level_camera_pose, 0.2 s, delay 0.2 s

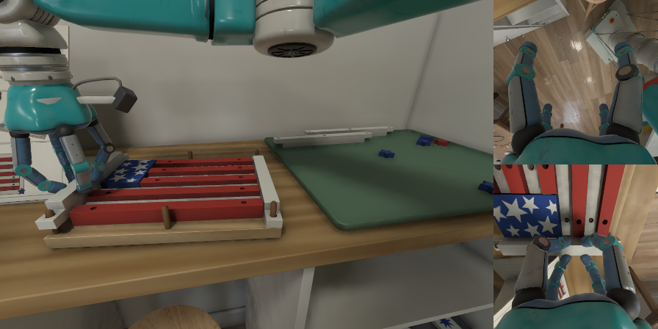R -232 145 271, 0 100 1, -66 1 -75, 25, tips 0 -19 122, 19 0 122, 0 20 122, -19 0 122. L -353 -1 -44, 0 100 0, 79 0 62, 126, tips 0 73 123, 73 0 123, 0 -73 123, -73 0 123. Base. Head -38 24. Camera 202, 0 41 91, 100 0 0
R442536318500600501434501425025t500500500i500500500m500500500r500500500 L412500239500600500579500562126t500500500i500500500m500500500r500500500 B500500500 E500500

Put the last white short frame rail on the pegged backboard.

R442539318500600501435501424010t500518490i476501486m498474485r528501482
